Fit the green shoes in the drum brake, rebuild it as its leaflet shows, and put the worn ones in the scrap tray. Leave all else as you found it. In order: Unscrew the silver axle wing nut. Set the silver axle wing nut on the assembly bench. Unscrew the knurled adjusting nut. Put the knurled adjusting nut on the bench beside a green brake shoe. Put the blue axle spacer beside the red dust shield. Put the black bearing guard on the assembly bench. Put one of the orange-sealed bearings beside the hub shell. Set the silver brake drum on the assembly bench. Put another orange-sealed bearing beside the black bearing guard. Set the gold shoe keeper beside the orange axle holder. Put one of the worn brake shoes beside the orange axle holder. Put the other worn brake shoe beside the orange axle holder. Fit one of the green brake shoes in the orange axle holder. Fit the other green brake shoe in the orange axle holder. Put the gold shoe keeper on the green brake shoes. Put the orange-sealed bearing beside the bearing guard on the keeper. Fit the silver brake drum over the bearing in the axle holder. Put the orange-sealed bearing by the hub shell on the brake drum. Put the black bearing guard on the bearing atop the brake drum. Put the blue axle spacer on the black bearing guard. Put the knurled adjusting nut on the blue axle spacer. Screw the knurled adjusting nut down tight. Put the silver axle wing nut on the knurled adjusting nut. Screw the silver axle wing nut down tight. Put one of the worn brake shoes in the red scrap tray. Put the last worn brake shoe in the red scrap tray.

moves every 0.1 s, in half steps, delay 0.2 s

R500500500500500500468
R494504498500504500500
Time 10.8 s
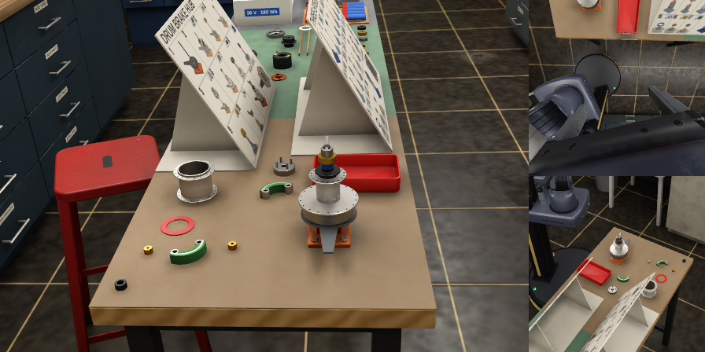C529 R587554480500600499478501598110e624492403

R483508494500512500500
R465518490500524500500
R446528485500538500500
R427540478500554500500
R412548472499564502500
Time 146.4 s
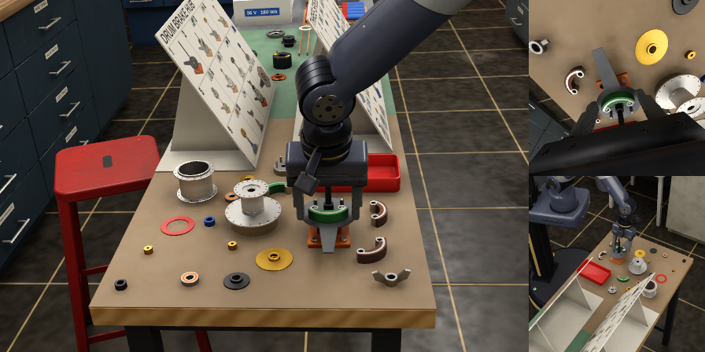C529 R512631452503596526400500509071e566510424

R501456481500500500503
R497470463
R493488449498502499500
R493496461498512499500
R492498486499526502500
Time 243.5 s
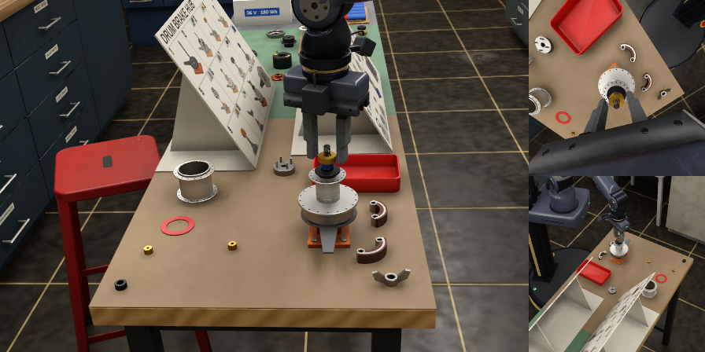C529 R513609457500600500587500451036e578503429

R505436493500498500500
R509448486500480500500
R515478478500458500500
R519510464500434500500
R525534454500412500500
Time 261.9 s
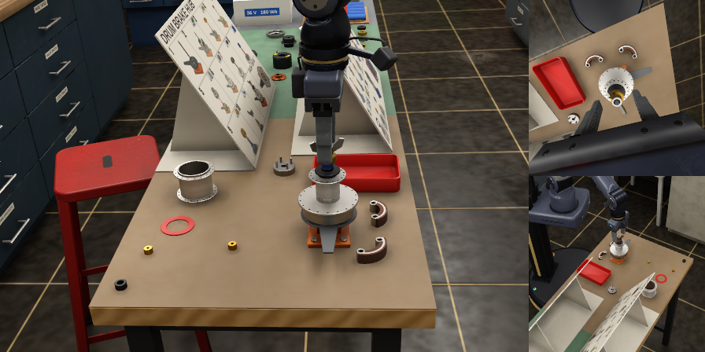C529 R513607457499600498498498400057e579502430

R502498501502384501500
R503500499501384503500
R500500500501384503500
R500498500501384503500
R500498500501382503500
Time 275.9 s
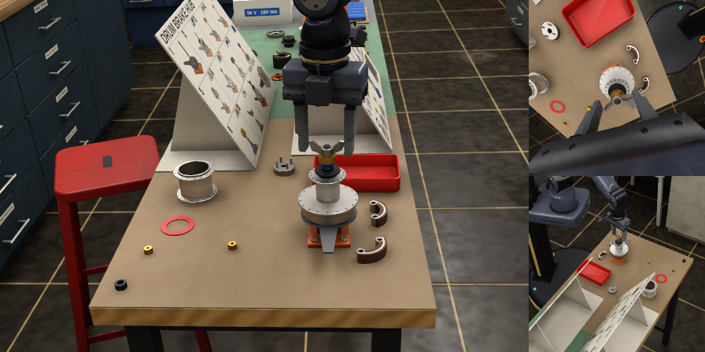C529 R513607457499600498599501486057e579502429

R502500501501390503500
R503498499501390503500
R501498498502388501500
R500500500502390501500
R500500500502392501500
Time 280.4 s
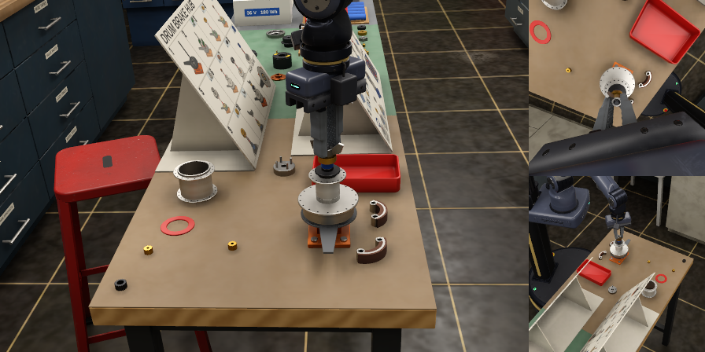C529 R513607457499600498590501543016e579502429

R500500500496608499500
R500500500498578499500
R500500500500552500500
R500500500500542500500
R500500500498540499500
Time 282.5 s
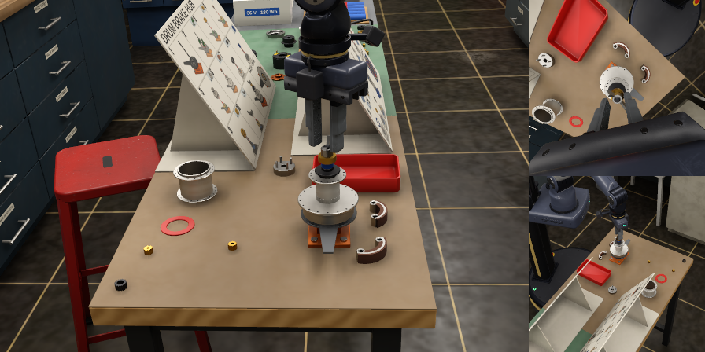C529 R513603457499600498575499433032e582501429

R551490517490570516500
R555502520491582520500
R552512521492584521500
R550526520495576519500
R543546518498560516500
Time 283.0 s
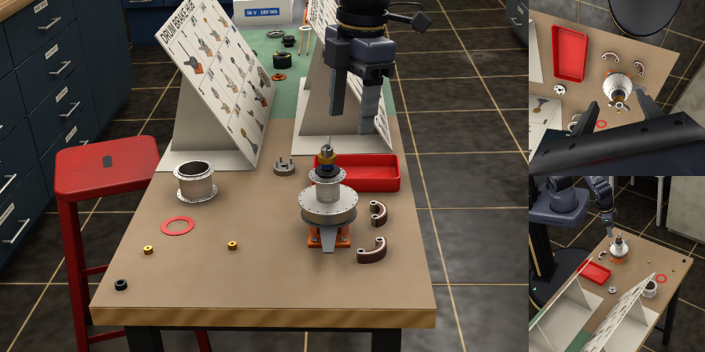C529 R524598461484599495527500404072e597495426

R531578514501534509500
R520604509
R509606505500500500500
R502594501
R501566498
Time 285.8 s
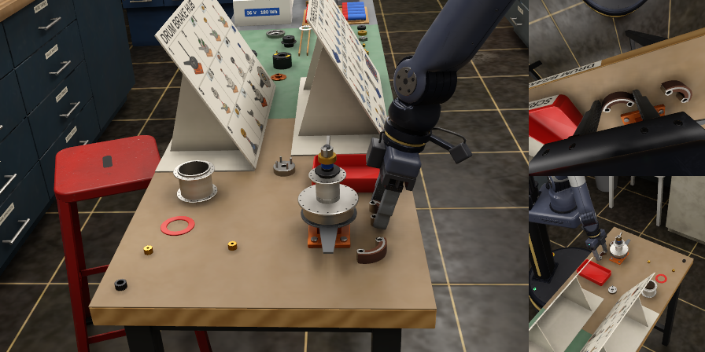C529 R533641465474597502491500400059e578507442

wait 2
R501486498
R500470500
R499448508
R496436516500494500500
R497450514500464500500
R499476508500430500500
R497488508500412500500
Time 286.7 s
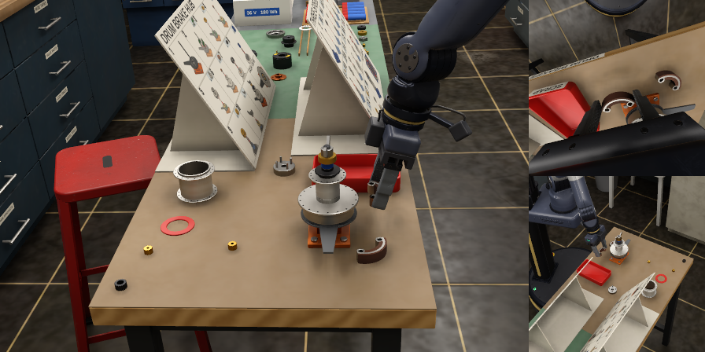C529 R533629467474597501496500400059e586502438

R498492506502406501500
R500494506502406501500
R502494507501406498500
R503496510501404498500
R502496511500404500500
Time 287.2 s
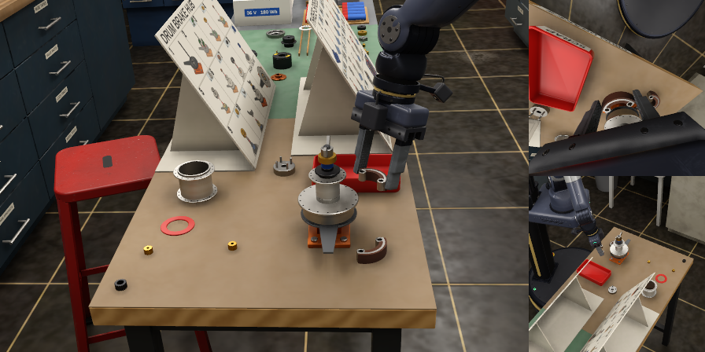C529 R532626469482597481573500432059e583505444

R502498513500406500500
R501498515502404501500
R501498515502404501500
R502498518501406498500
R501500520501406498500
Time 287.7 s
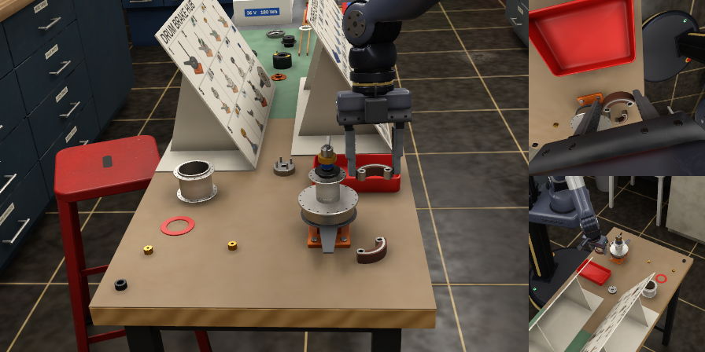C529 R533626473504597474599501517059e577510448

R501500522502406501500
R499498521502406501500
R498498523501404498500
R497498525501404498500
R498500523502404501500
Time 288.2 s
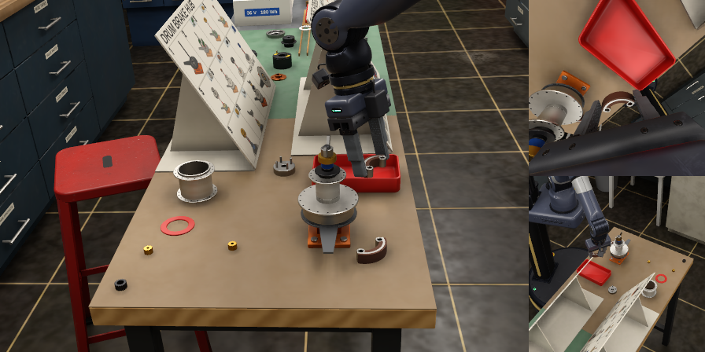C529 R532626478522597487548500588059e571513447

R496500522502404501500
R494498523500406500500
R492498523500406500500
R492498521502404501500
R493500519502404501500
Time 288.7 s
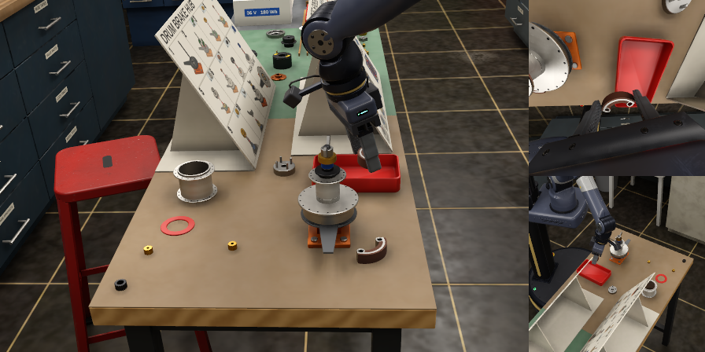C529 R531626485524597510460501592059e571512444

R491502518502406501500
R492508516500410500500
R493512514501420498500
R494518511502452501500
R497522508
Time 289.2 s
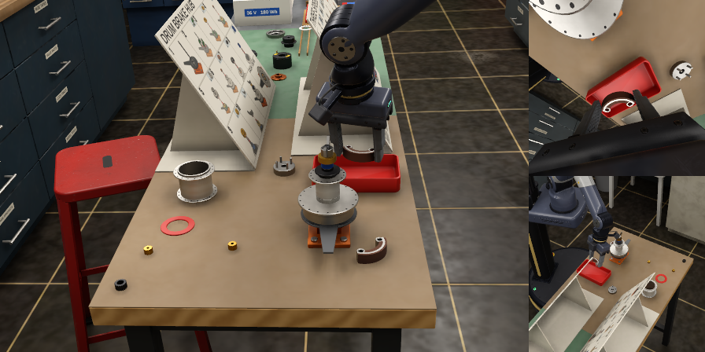C529 R528627490507597524404500526059e574509443

R499516504500498500500
hold
hold
hold
R501514498
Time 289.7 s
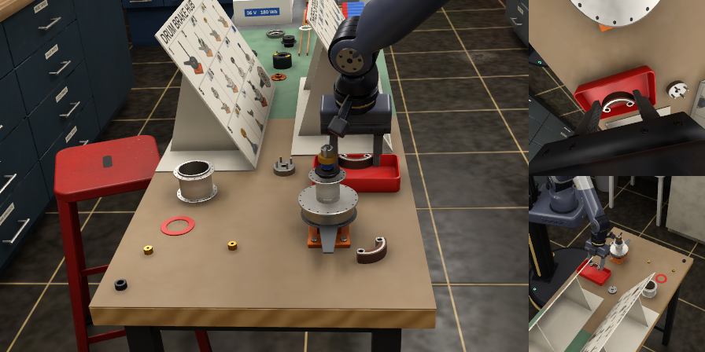C529 R528631492503597525401500513059e573511444

R501528498
R502536501
R502536501
R501526498
R501514498
hold
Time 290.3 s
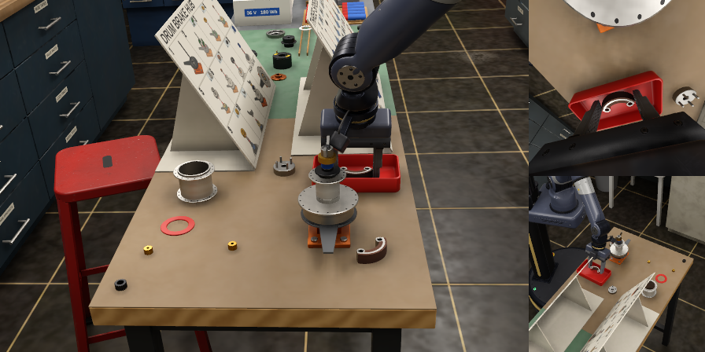C529 R528639492503597525401500513059e569515447

hold
R502500501500500500510
R502500501500500500511
hold
R501498498
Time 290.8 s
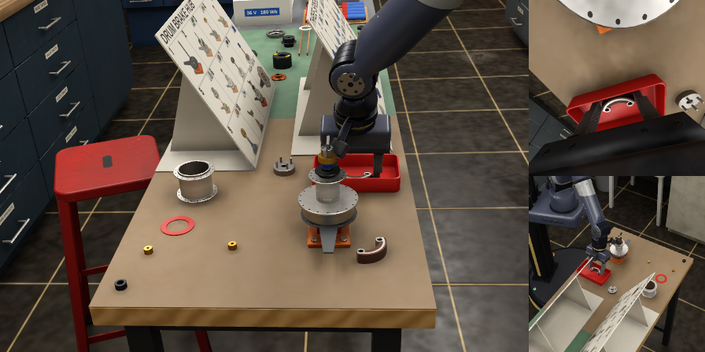C529 R528640492504597526401500513069e568515447

hold
R501496498
R502484501
R502466501500500500503
R503436499
R501410498
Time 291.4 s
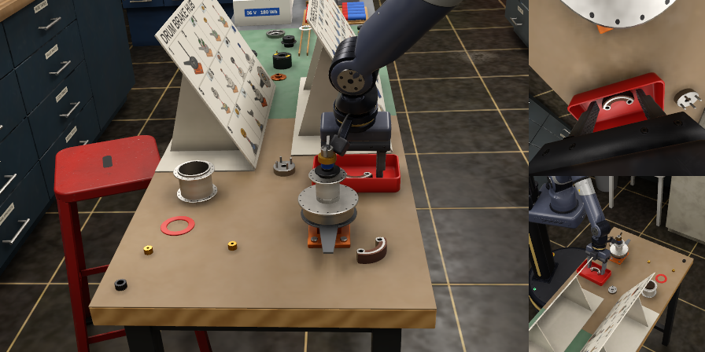C529 R528636492503597526401500513073e570513446

R501392498
R502382494
R504382478500496500500
R504398455500490500500
R502426424500468500500
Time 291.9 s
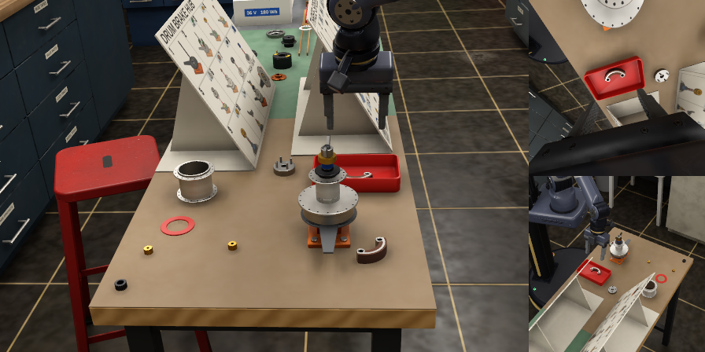C529 R528608490503597526401500512073e584502436

R502458396500444500500
R503488382500436500500
R502510377500434500500
R499536385499432497500
R498558393499432497500
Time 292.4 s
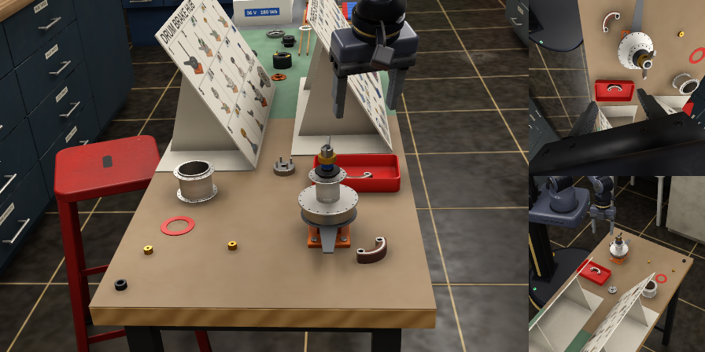C529 R528598462490596525407500464073e600494420

R498584412498456499500
R500600436497486501500
R501606458
R501596479
R501572492
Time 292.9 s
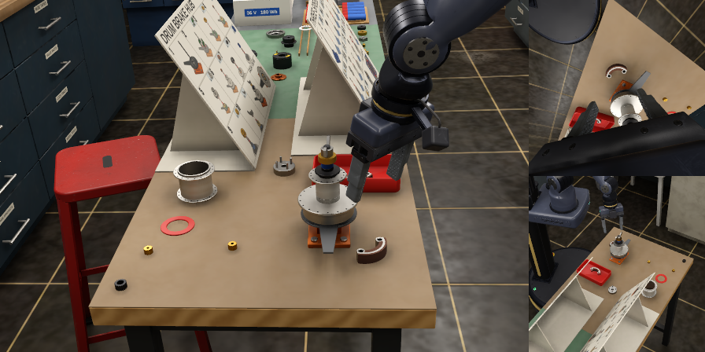C529 R528620441484597520423500436073e590496418

R501544498
R501520498
hold
hold
hold
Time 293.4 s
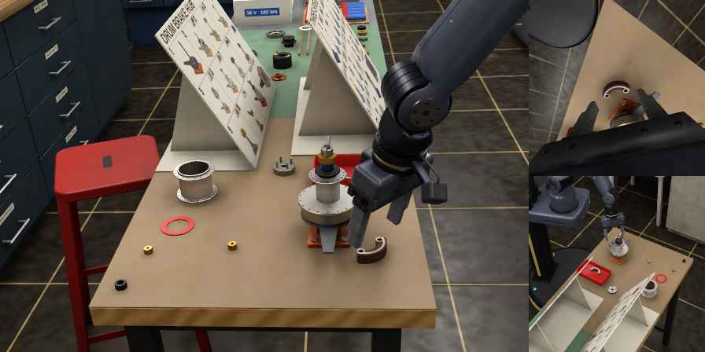C529 R528631439483597520423500436073e580501420

R501510503
R501524503
R502536501
R500538500
R500530500
R500518500
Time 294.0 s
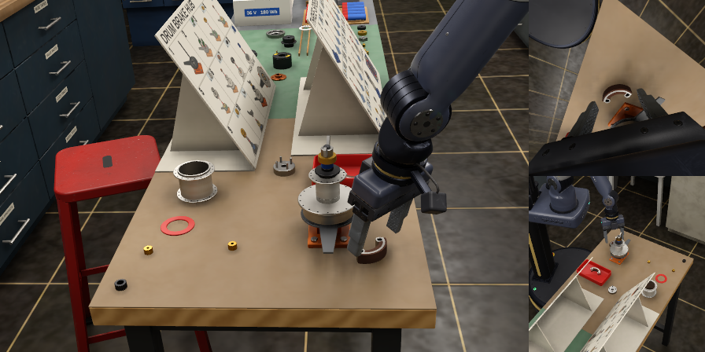C529 R528637439484597520423500436073e573504421

hold
R502500501502498501500
hold
R500500500500500500460
R499500502500500500460
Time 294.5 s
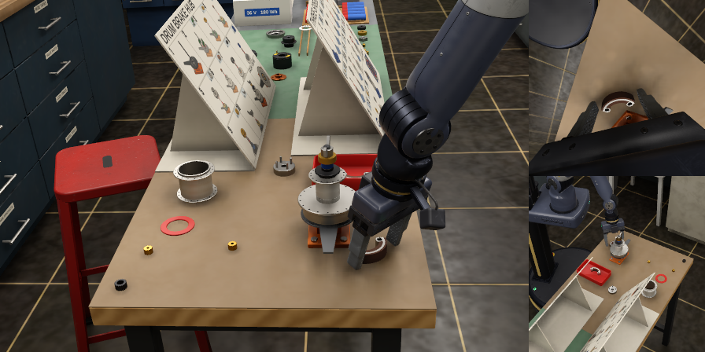C529 R528641440483597520423500436073e571506421

R499500502500500500460
R502498501500500500460
R502498501500500500490
R500500500500500500490
R500500500500500500490
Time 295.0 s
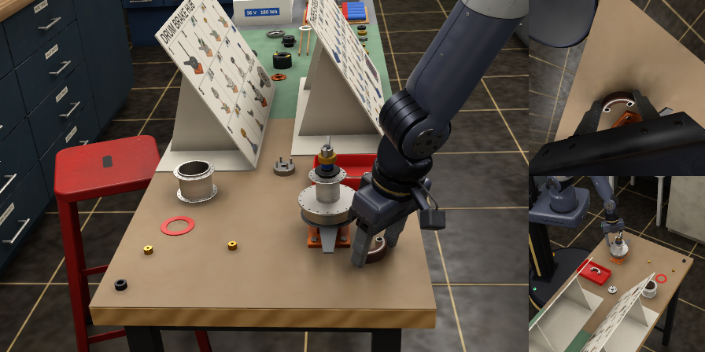C529 R528641440483597520423500436059e571506422

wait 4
R502484501
R502466501
R502440501
R502414507
R503396520
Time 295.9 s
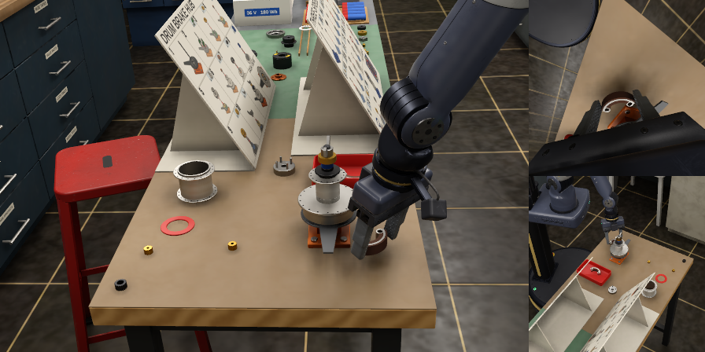C529 R528633440483596520423500436059e578502420

R503390537500504500500
R502408565500518500500
R501434590500534500500
R500470611500548500500
R501502620500556500500
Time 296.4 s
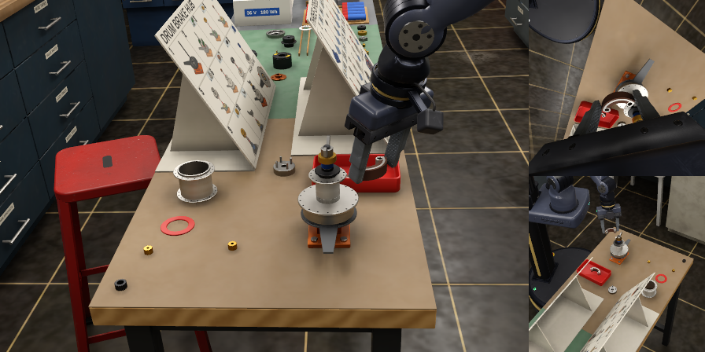C529 R528608454486597522415499447059e597494420

R502526624501556498500
R501540620503552499500
R501548615502548501500
R502554611502544501500
R502566588502534501500
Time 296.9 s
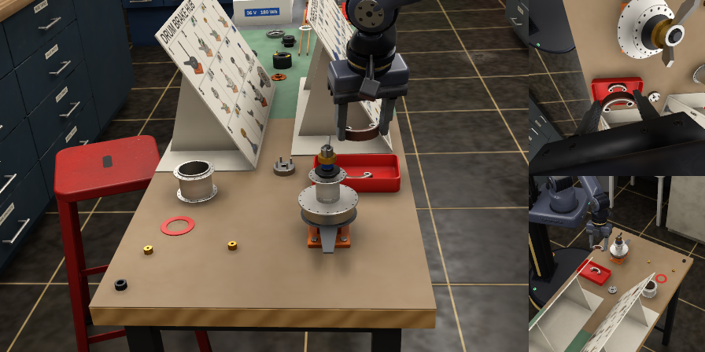C529 R529615486498597525400500493059e584502436

R500572559502524501500
R500558530502512501500
R500542511
R500518500
R503506499
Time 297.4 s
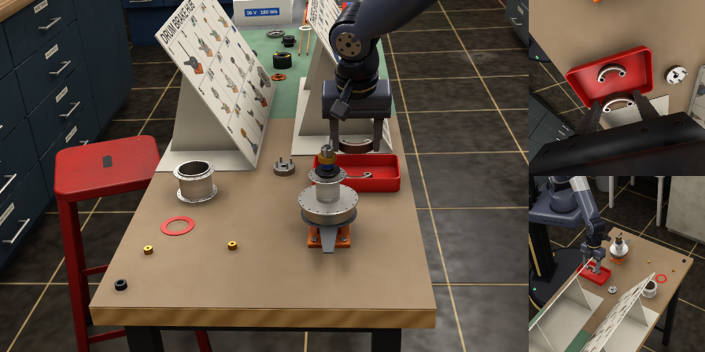C529 R529630500503597526401500512059e574512448

hold
hold
R499514496
R500530494
R499536496
R501534498
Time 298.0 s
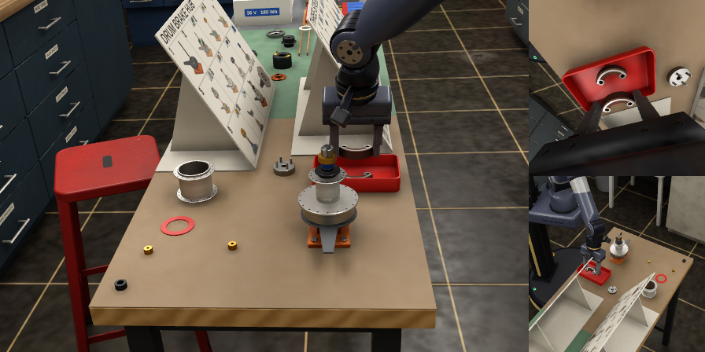C529 R529632500503597526401499512059e573513449

R500526500
R500514500
R501504498
hold
hold
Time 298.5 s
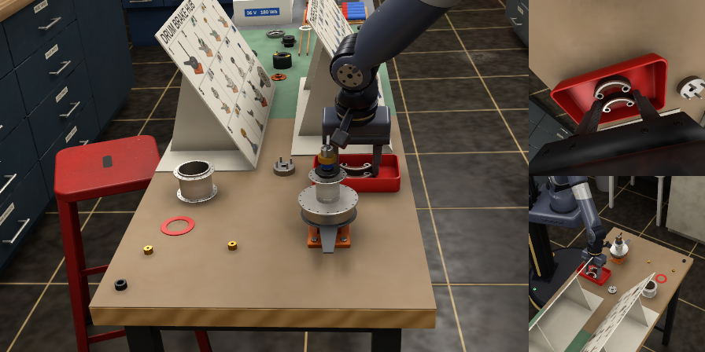C529 R529640500503597526401500512059e569517451

R501500498500502500510
R501500498500502500511
hold
R502496501
R502486501
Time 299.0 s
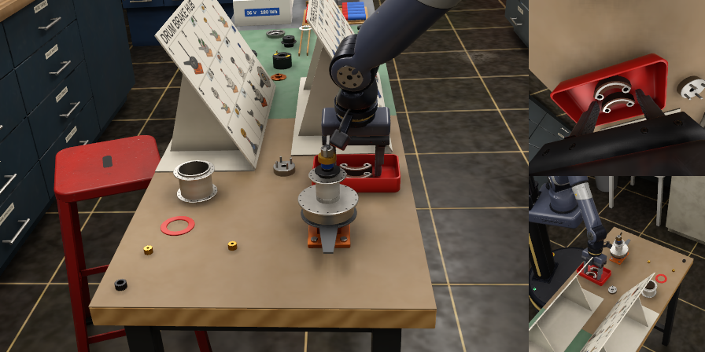C529 R529640499503596526401500513070e569517451

R501470498
R501444498
R506422496500500500540
R516406487
R529404472
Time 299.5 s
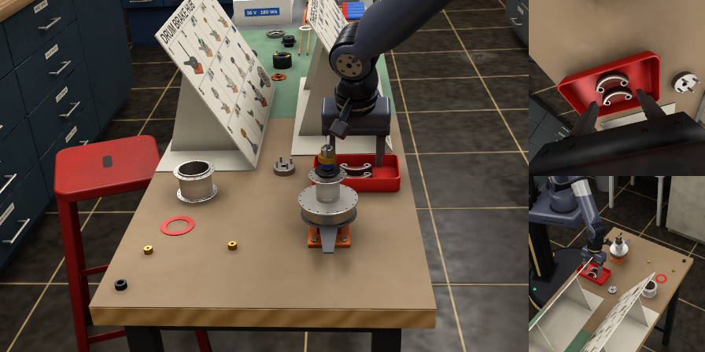C529 R529631499503596526401500513070e575511447

R542416462
R547438458
R538462467
R522478480
R510492491
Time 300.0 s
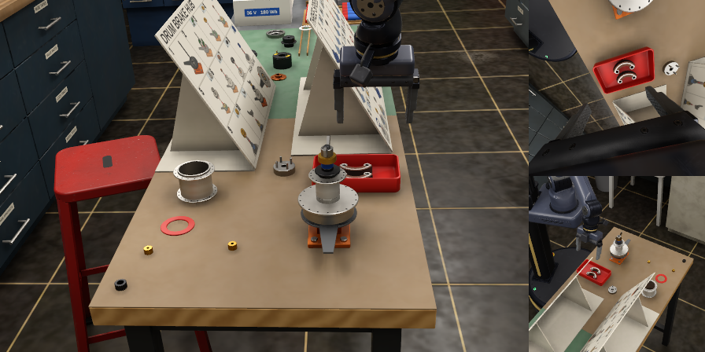C529 R537611492503596526401499513106e588500436

R503498497
hold
hold
hold
hold
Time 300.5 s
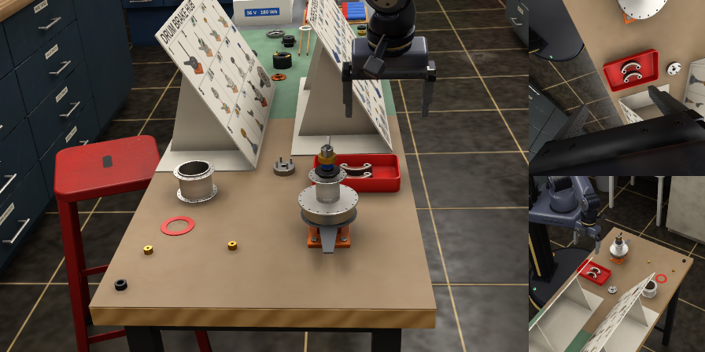C529 R540608489503596526401500513110e591498433

hold
hold
hold
hold
hold
